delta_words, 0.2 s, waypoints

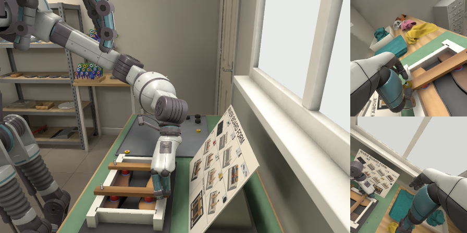R -181 29 421, 0 100 0, 100 0 -5, 119, tips 21 -14 152, 30 130 154, 6 130 155. L -42 485 619, 0 100 -1, 5 1 100, 15, tips 24 -33 134, 26 -83 135, 9 -54 93. Base. Camera 561, 0 36 93, 100 1 0

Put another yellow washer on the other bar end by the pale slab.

R right 0t500500500 L up 15 away 4 close 1t500501499i500500500m500500500 B500500500
